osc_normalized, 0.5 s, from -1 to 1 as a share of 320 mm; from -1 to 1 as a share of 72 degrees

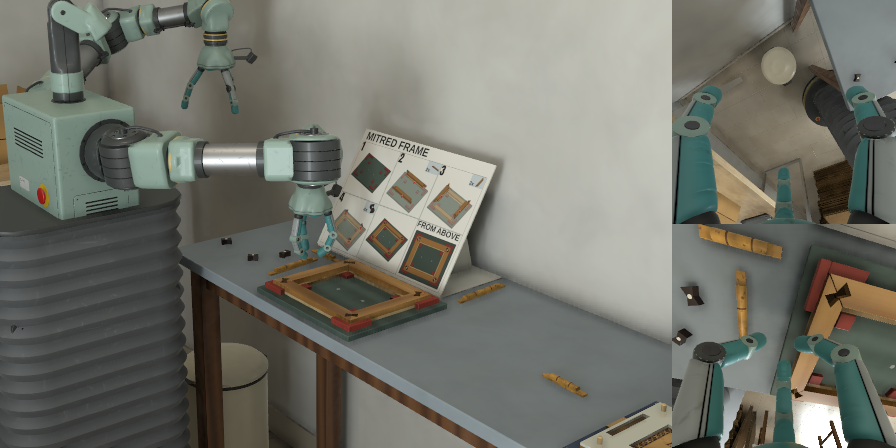R 440 -265 62, 1 2 -100, -28 -96 -2, 34, tips 0 -31 147, 19 11 146, -18 11 146. L 521 242 292, 0 0 -100, 0 -100 0, 142, tips 0 82 147, 71 -41 147, -71 -41 147. Base. Camera -767 -1906 816, 58 75 -32, 79 -61 1

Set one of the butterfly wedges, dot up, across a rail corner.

[0.068, 0.287, -0.022, -0.007, 0.007, -0.574, 0.70, 0.000, 0.031, 0.000, -0.012, -0.006, 0.000, 0.004, -0.003, -0.001, 0.000, 0.002, 0.000, 0.000, 0.000, 0.000, -1.00, 0.000, 0.000, 0.000, 0.000, 0.000, 0.000, 0.000, 0.000, 0.000, 0.000, 0.000, 0.000]
